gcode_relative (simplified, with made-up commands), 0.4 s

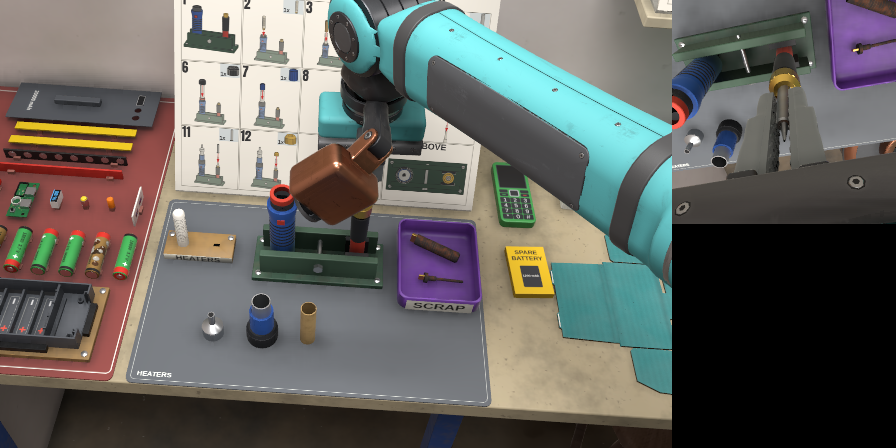R 732 -43 159, -1 0 -100, -61 -79 0, 9. Camera 291 373 814, 49 -42 -77, -60 -80 5

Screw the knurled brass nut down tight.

G91 G1 X-0.2 Y-0.1 Z-1.3 A-0.1 B-0.1 C0.8 S31.9
